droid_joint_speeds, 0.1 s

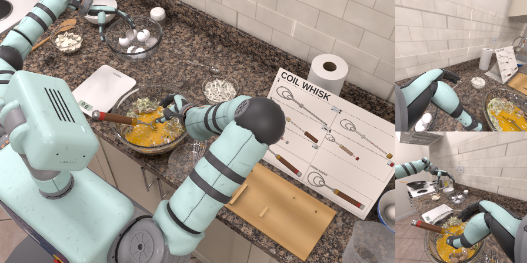R joints 126 40 -129 120 122 23 45, 372 71 256, -34 66 -67, 89 46 0, 45, tips 13 11 104, 17 68 105, 4 68 105. L joints 48 68 -26 60 151 -92 19, 528 384 269, -23 -70 -68, -95 31 0, 81, tips 13 15 101, 17 -93 102, 4 -94 103. Torso joints 372. Base. Camera -139 -480 1197, 45 37 -81, 61 -79 -2

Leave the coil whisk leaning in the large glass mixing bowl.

[0.01, -0.02, 0.00, -0.01, 0.01, 0.00, 0.00, 0.44, 0.000, 0.000, 0.000, 0.000, 0.000, 0.000, 0.000, 0.000, 0.000, 0.00, -0.01, 0.00, -0.03, 0.01, -0.02, -0.01, 0.00, 0.000, 0.000, 0.000, 0.000, 0.000, 0.000, 0.000, 0.000, 0.000, 0.000, 0.000, 0.000, 0.00]
